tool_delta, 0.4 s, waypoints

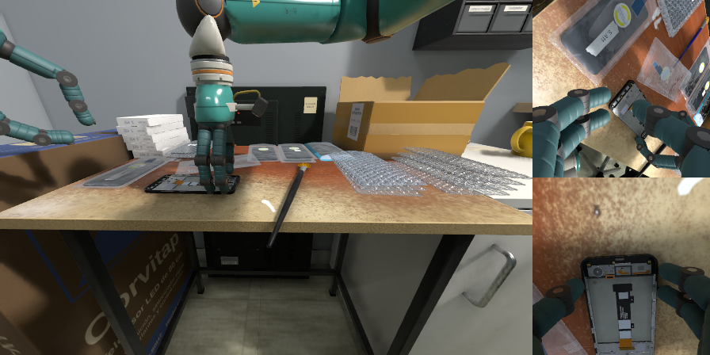R -79 120 305, 1 100 0, -4 0 -100, 68, tips 0 -43 146, 12 42 147, -12 42 147. L -289 28 272, 36 80 49, 57 -60 56, 19, tips 0 19 145, 12 -18 146, -12 -18 147. Camera 143, 0 38 92, 100 0 0

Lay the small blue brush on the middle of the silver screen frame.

R500500475500500500499t500499500i500500500m500500500 L500500500500500500501t500500500i500500500m500500500
